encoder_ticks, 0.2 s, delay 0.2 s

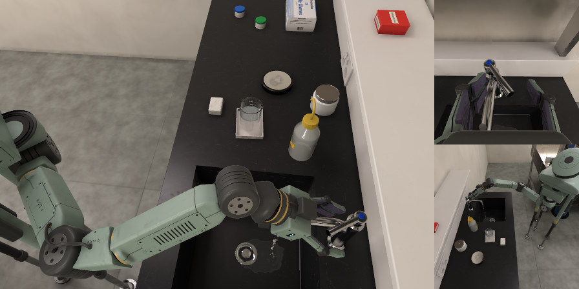R joints 94 97 -69 73 -112 61 -154, 677 -647 187, 58 -58 -57, -70 -71 0, 75. Torso joints 619. Camera 389 -674 796, 31 47 -82, 80 -60 -5
3122,3154,1257,2876,775,2744,299,75,619

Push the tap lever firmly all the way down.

3119,3157,1253,2895,765,2749,324,75,619
